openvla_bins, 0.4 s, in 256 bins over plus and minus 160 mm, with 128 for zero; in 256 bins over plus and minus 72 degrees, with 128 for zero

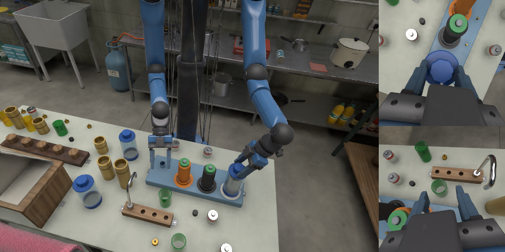R -116 159 869, 0 100 -1, -100 0 -9, 54. L 199 166 852, -48 62 62, 1 -70 71, 54. Base. Camera 925, 6 -71 -70

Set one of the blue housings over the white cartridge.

128 128 128 128 128 128 146 128 129 128 129 131 120 146 128 128 128
